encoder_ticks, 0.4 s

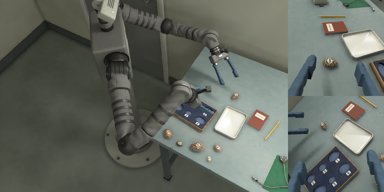R joints -16 76 43 127 -121 102 -7, 439 -423 253, 53 23 -82, 15 -97 -18, 124. L joints 58 -1 -53 72 -141 69 -34, 635 -224 121, 29 -73 -62, -93 -37 0, 82. Camera 169 -1204 1540, -1 56 -83, 98 -14 -11
1865,2909,2536,3493,667,3203,1967,124,2705,2032,1443,2868,445,2834,1657,82

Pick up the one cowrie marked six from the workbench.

1886,2992,2443,3509,693,3118,2084,124,2687,1946,1461,2700,448,2741,1603,82
